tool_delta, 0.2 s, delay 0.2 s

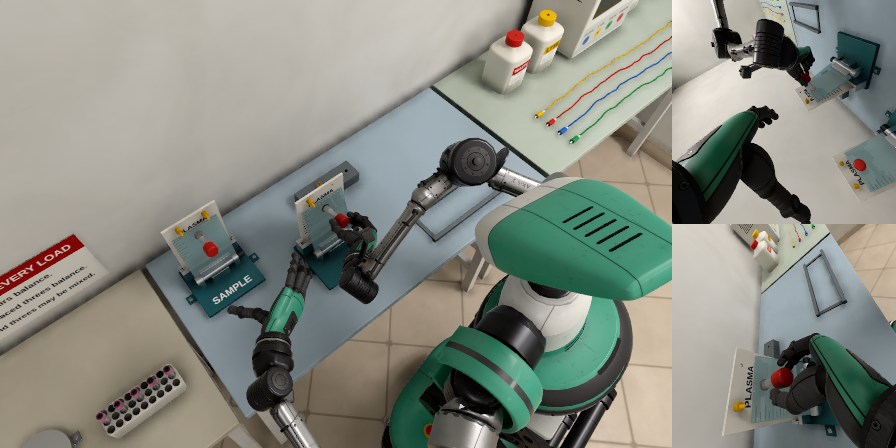R -14 1008 635, -60 26 76, 78 41 47, 35, tips 15 22 124, 23 72 125, 6 72 125, -10 40 66, -21 39 60. L -161 874 410, -60 25 76, -78 -1 -62, 96, tips 15 27 114, 21 -121 115, 4 -122 115, -13 -122 112, -28 -117 92. Base. Camera 1201, -2 85 53, 100 3 0

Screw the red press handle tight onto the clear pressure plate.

R499499499500500506488t500506500i500494500m500492500l500500500 L500500499t500501499i500500500m500500500r500500500l500498499 B500500500
